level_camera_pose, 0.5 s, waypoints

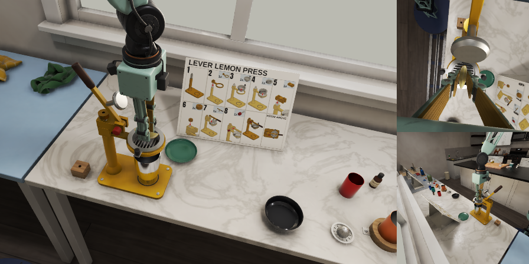R -99 639 628, 0 100 0, 24 0 97, 22. Base. Camera 879, 6 71 70, 100 -8 0
R475660407500600500524500597022 B500500500

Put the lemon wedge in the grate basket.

R475666407500600500524500597021
